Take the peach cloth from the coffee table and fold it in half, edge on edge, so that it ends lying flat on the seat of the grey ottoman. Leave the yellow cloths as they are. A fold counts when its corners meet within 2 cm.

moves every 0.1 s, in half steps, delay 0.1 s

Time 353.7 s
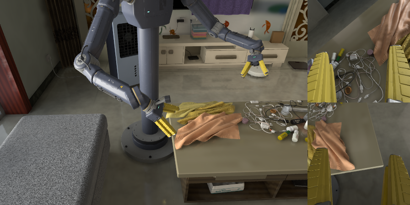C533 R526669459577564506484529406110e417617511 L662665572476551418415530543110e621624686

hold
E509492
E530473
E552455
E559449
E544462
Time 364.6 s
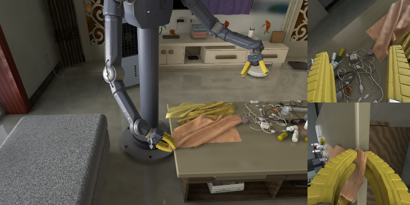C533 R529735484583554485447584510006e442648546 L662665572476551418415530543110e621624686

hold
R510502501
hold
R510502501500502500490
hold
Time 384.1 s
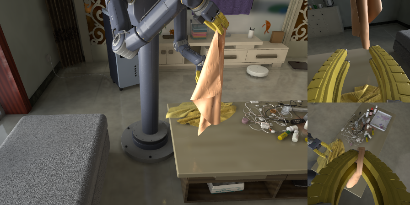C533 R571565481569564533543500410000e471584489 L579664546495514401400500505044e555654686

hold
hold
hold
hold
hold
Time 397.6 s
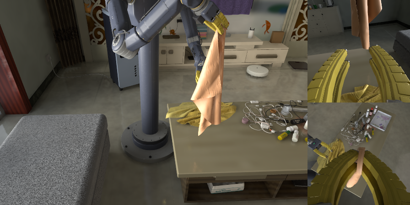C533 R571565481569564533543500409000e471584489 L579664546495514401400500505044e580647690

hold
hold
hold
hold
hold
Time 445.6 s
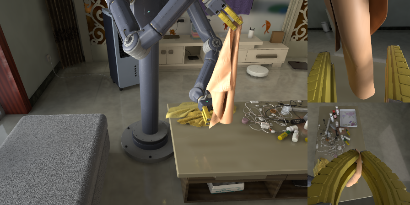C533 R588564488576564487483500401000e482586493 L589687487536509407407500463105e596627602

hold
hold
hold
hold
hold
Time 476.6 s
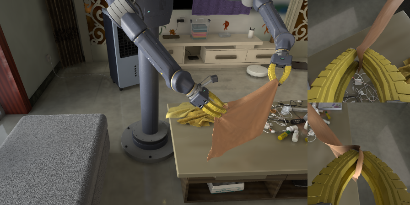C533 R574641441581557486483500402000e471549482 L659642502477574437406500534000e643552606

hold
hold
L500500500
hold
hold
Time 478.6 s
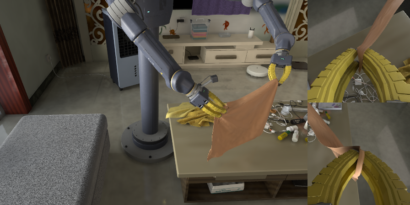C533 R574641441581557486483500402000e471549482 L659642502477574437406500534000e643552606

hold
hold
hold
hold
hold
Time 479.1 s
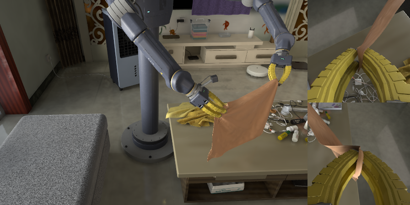C533 R574641441581557486483500402000e471549482 L659642502477574437406500534000e643552606

hold
hold
hold
hold
hold
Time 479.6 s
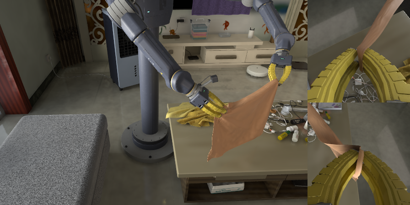C533 R574641441581557486483500402000e471549482 L659642502477574437406500534000e643552606

hold
hold
hold
hold
hold
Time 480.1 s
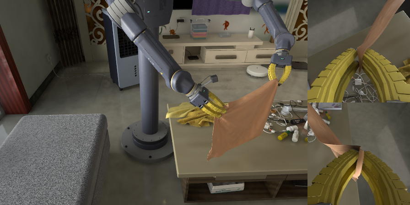C533 R574641441581557486483500402000e471549482 L659642502477574437406500534000e643552606

hold
hold
hold
hold
hold
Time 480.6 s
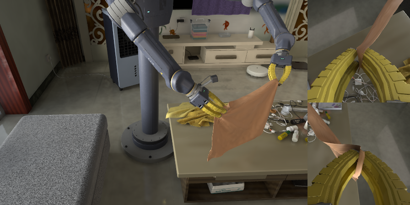C533 R574641441581557486483500402000e471549482 L659642502477574437406500534000e643552606

hold
hold
hold
hold
hold
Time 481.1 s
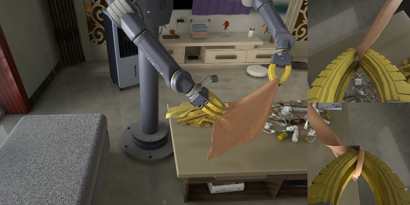C533 R574641441581557486483500402000e471549482 L659642502477574437406500534000e643552606

hold
hold
hold
hold
hold
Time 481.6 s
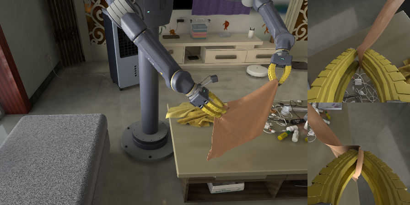C533 R574641441581557486483500402000e471549482 L659642502477574437406500534000e643552606

hold
hold
hold
hold
hold
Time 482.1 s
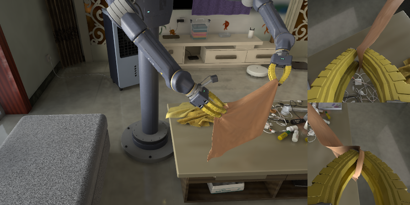C533 R574641441581557486483500402000e471549482 L659642502477574437406500534000e643552606

hold
hold
hold
hold
hold
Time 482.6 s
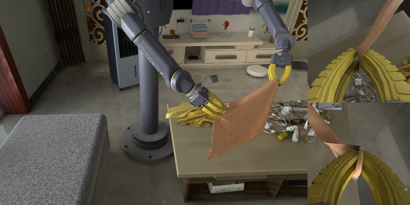C533 R574641441581557486483500402000e471549482 L659642502477574437406500534000e643552606

hold
hold
hold
hold
hold
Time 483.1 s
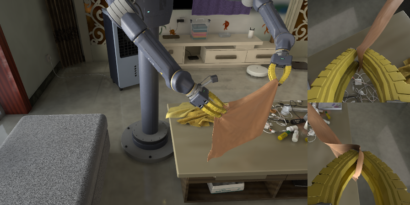C533 R574641441581557486483500402000e471549482 L659642502477574437406500534000e643552606

hold
hold
hold
hold
hold
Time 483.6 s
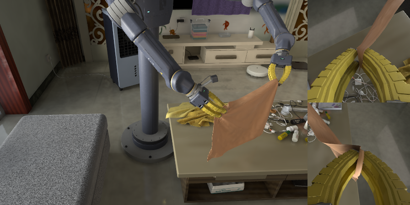C533 R574641441581557486483500402000e471549482 L659642502477574437406500534000e643552606

hold
hold
hold
hold
hold
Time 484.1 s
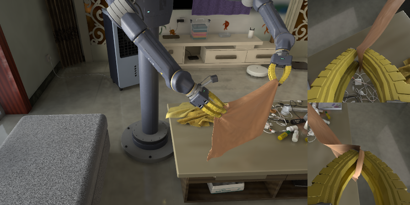C533 R574641441581557486483500402000e471549482 L659642502477574437406500534000e643552606

hold
hold
hold
hold
hold
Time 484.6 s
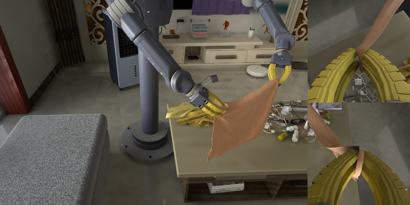C533 R574641441581557486483500402000e471549482 L659642502477574437406500534000e643552606

hold
hold
hold
hold
hold
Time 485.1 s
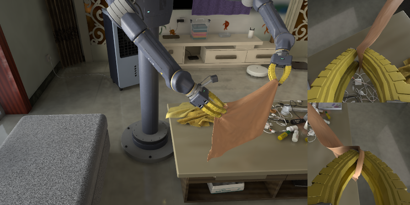C533 R574641441581557486483500402000e471549482 L659642502477574437406500534000e643552606

hold
hold
hold
hold
hold
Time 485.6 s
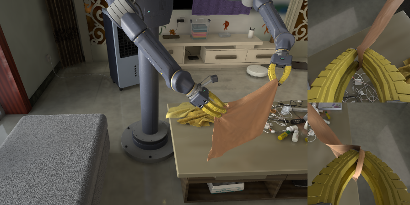C533 R574641441581557486483500402000e471549482 L659642502477574437406500534000e643552606

hold
hold
hold
hold
hold
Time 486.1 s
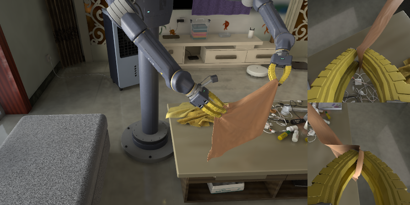C533 R574641441581557486483500402000e471549482 L659642502477574437406500534000e643552606

hold
hold
hold
hold
hold
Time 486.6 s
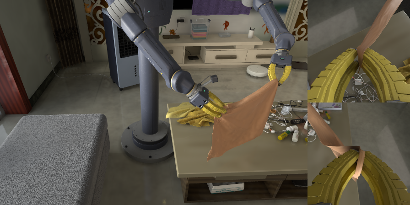C533 R574641441581557486483500402000e471549482 L659642502477574437406500534000e643552606

hold
hold
hold
hold
hold
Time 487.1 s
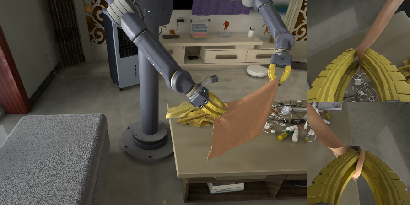C533 R574641441581557486483500402000e471549482 L659642502477574437406500534000e643552606

hold
hold
hold
hold
hold
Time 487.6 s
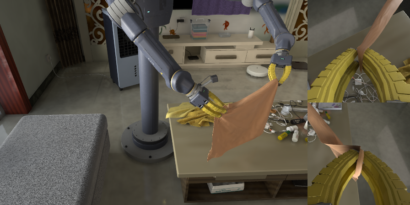C533 R574641441581557486483500402000e471549482 L659642502477574437406500534000e643552606

hold
hold
hold
hold
hold
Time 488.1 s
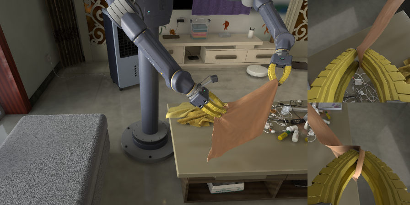C533 R574641441581557486483500402000e471549482 L659642502477574437406500534000e643552606

hold
hold
hold
hold
hold
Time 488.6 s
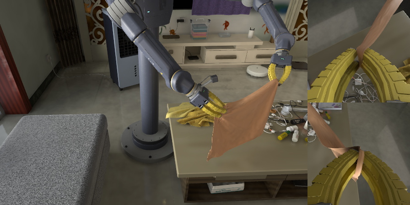C533 R574641441581557486483500402000e471549482 L659642502477574437406500534000e643552606

hold
hold
hold
hold
hold
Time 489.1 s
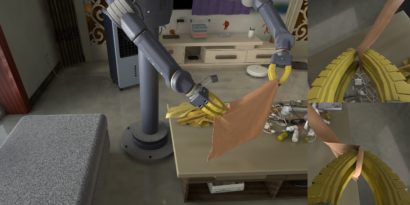C533 R574641441581557486483500402000e471549482 L659642502477574437406500534000e643552606

hold
hold
hold
hold
hold
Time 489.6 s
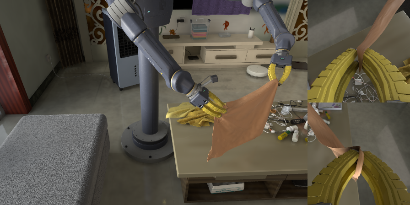C533 R574641441581557486483500402000e471549482 L659642502477574437406500534000e643552606

hold
hold
hold
hold
hold
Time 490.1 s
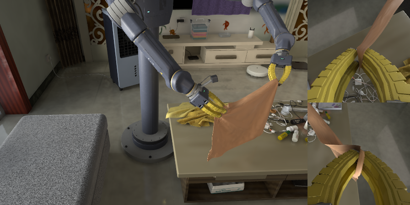C533 R574641441581557486483500402000e471549482 L659642502477574437406500534000e643552606

hold
hold
hold
hold
hold
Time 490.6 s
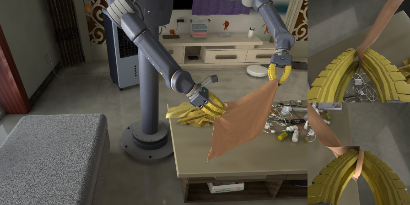C533 R574641441581557486483500402000e471549482 L659642502477574437406500534000e643552606

hold
hold
hold
hold
hold
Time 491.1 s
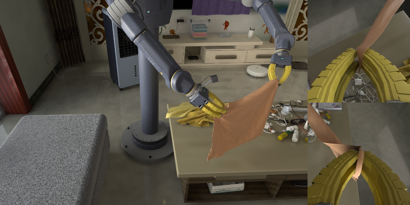C533 R574641441581557486483500402000e471549482 L659642502477574437406500534000e643552606

hold
hold
hold
hold
hold
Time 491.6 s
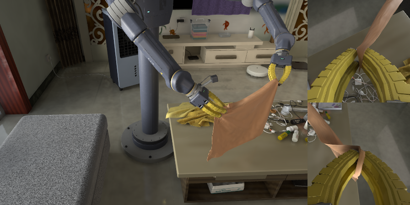C533 R574641441581557486483500402000e471549482 L659642502477574437406500534000e643552606

hold
hold
hold
hold
hold
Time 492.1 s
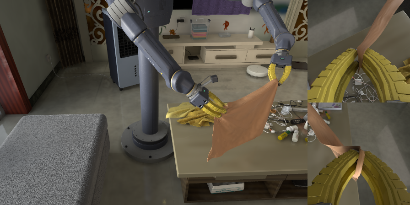C533 R574641441581557486483500402000e471549482 L659642502477574437406500534000e643552606

hold
hold
hold
hold
hold
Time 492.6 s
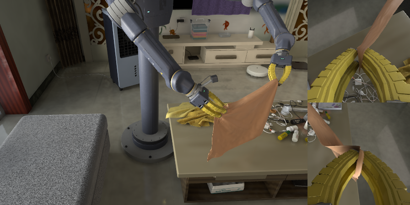C533 R574641441581557486483500402000e471549482 L659642502477574437406500534000e643552606

hold
hold
hold
hold
hold
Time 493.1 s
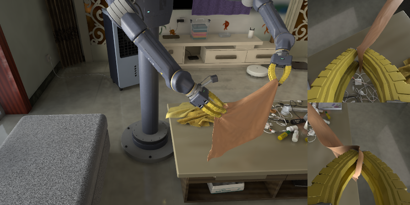C533 R574641441581557486483500402000e471549482 L659642502477574437406500534000e643552606

hold
hold
hold
hold
hold
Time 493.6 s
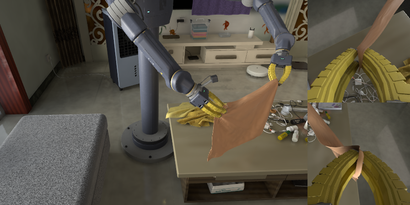C533 R574641441581557486483500402000e471549482 L659642502477574437406500534000e643552606

hold
hold
hold
hold
hold
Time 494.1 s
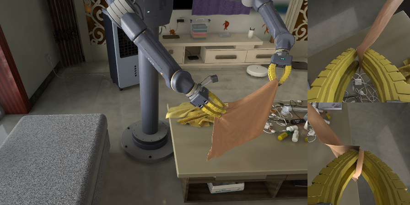C533 R574641441581557486483500402000e471549482 L659642502477574437406500534000e643552606

hold
hold
hold
hold
hold
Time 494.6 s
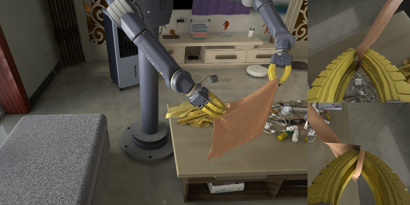C533 R574641441581557486483500402000e471549482 L659642502477574437406500534000e643552606

hold
hold
hold
hold
hold
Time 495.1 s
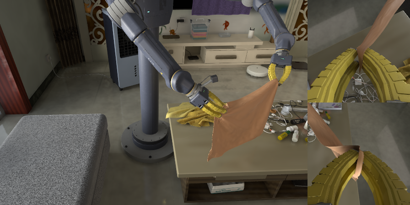C533 R574641441581557486483500402000e471549482 L659642502477574437406500534000e643552606

hold
hold
hold
hold
hold
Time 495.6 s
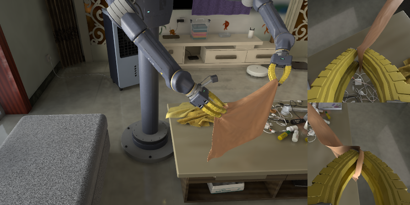C533 R574641441581557486483500402000e471549482 L659642502477574437406500534000e643552606

hold
hold
hold
hold
hold
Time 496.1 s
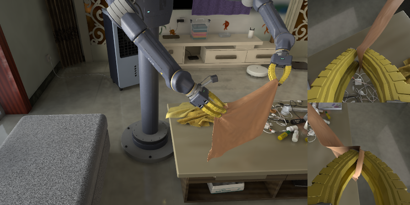C533 R574641441581557486483500402000e471549482 L659642502477574437406500534000e643552606

hold
hold
hold
hold
hold
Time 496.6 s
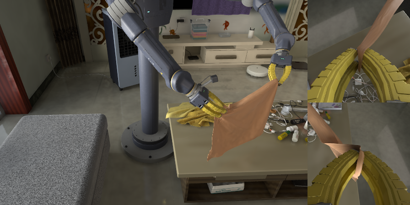C533 R574641441581557486483500402000e471549482 L659642502477574437406500534000e643552606

hold
hold
hold
hold
hold
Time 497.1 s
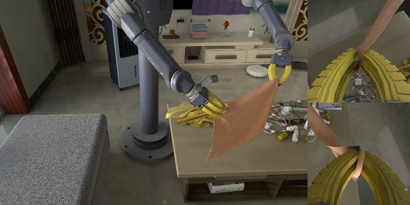C533 R574641441581557486483500402000e471549482 L659642502477574437406500534000e643552606

hold
hold
hold
hold
hold
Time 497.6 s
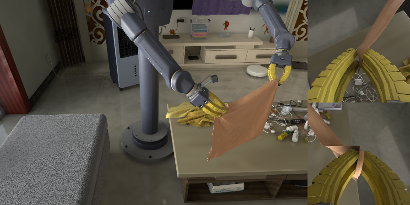C533 R574641441581557486483500402000e471549482 L659642502477574437406500534000e643552606

hold
hold
hold
hold
hold
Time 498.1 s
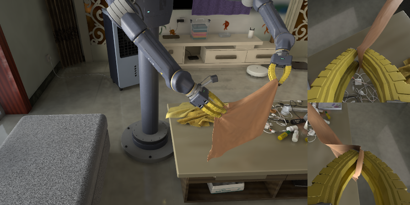C533 R574641441581557486483500402000e471549482 L659642502477574437406500534000e643552606

hold
hold
hold
hold
hold
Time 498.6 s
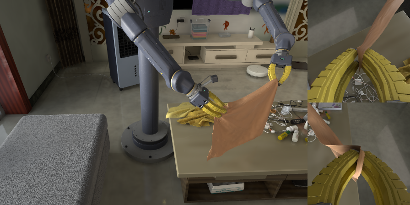C533 R574641441581557486483500402000e471549482 L659642502477574437406500534000e643552606

hold
hold
hold
hold
hold
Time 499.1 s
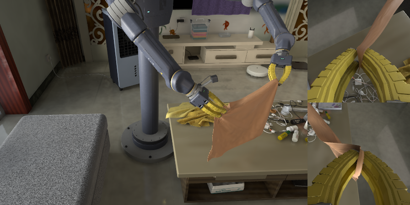C533 R574641441581557486483500402000e471549482 L659642502477574437406500534000e643552606

hold
hold
hold
hold
hold
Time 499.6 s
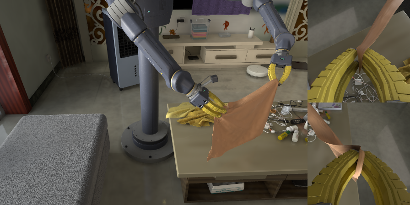C533 R574641441581557486483500402000e471549482 L659642502477574437406500534000e643552606

hold
hold
hold
hold
hold
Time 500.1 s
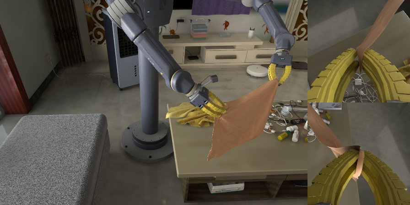C533 R574641441581557486483500402000e471549482 L659642502477574437406500534000e643552606

hold
hold
hold
hold
hold
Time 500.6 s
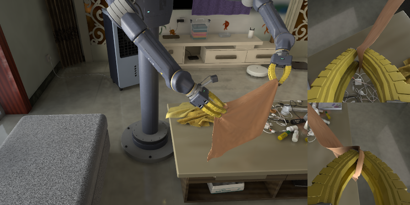C533 R574641441581557486483500402000e471549482 L659642502477574437406500534000e643552606

hold
hold
hold
hold
hold
